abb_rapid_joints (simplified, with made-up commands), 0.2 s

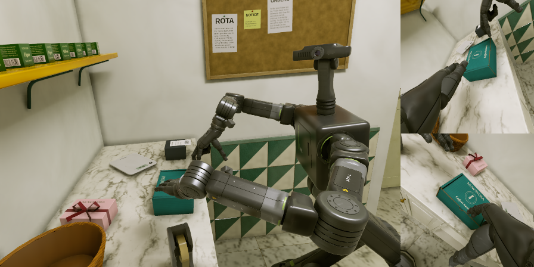R joints 106 21 -82 105 75 -89 70, 459 7 141, -14 -3 -99, 96 23 -14, 96, tips 20 -12 123, 24 106 124, 6 106 125, -10 40 69, -22 38 62. L joints 96 65 -81 87 119 -61 -41, 541 292 127, 11 -17 -98, -53 82 -20, 29, tips 56 -104 74, 27 -143 97, 4 -153 102, -18 -145 98, -40 -123 85. Torso joints 243. Base. Camera 420 964 608, 7 -94 -34, -100 -5 -7
T_ROB_R: MoveAbsJ [105.5,21.0,-82.1,104.6,75.1,-89.1,70.1], v10, fine, tool0;
T_ROB_R: g_MoveTo 96.0;
T_ROB_R: Set_thumb [19.7,-11.7,123.3];
T_ROB_R: Set_index [23.8,106.1,124.0];
T_ROB_R: Set_middle [6.0,106.5,125.3];
T_ROB_R: Set_ring [-9.7,39.7,68.7];
T_ROB_R: Set_little [-21.8,38.2,62.4];
T_ROB_L: MoveAbsJ [95.7,64.9,-80.5,87.2,119.3,-60.5,-40.5], v10, fine, tool0;
T_ROB_L: g_MoveTo 29.1;
T_ROB_L: Set_thumb [55.9,-104.0,74.2];
T_ROB_L: Set_index [27.0,-143.0,97.4];
T_ROB_L: Set_middle [4.5,-153.2,101.6];
T_ROB_L: Set_ring [-17.8,-144.6,97.6];
T_ROB_L: Set_little [-40.1,-123.1,84.7];
Set_torso [242.9];
Set_base [0.0,0.0,0.0];

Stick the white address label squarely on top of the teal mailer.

T_ROB_R: MoveAbsJ [105.4,23.7,-82.2,106.7,73.8,-88.7,69.9], v60, fine, tool0;
T_ROB_R: g_MoveTo 83.5;
T_ROB_R: Set_thumb [14.7,2.3,124.3];
T_ROB_R: Set_index [23.8,93.1,125.0];
T_ROB_R: Set_middle [6.0,97.5,125.3];
T_ROB_R: Set_ring [-9.8,40.7,65.8];
T_ROB_R: Set_little [-20.6,38.9,60.1];
T_ROB_L: MoveAbsJ [95.7,64.9,-80.5,87.2,119.3,-60.5,-40.4], v10, fine, tool0;
T_ROB_L: Set_thumb [56.0,-104.3,74.3];
T_ROB_L: Set_index [27.0,-142.3,98.0];
T_ROB_L: Set_middle [4.5,-153.7,101.1];
T_ROB_L: Set_ring [-17.8,-145.1,97.2];
T_ROB_L: Set_little [-40.2,-122.2,84.8];
